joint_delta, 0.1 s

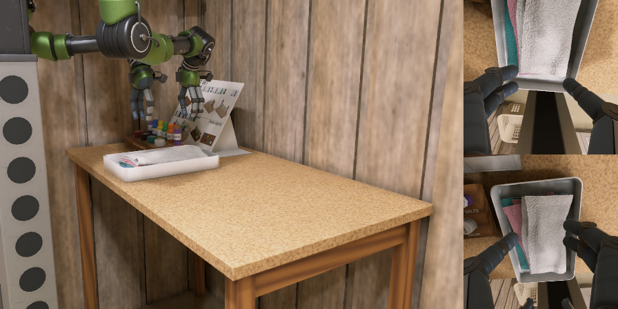R joints -20 0 97 35 -77 117, 448 -21 978, 0 -1 -100, -15 -99 1, 56, tips 0 -37 146, 12 36 147, -12 36 147. L joints -35 -18 113 35 -78 114, 287 3 978, 0 2 -100, -16 -99 -2, 56, tips 0 37 145, 12 -36 147, -12 -36 146. Torso joints 836. Base. Camera -425 -1172 1167, 66 72 -22, 74 -68 1

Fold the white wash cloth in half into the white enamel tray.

R509491524501483501510t500494500i500506500m500506500 L482501514493499523510t500506500i500494500m500495500 B500500500
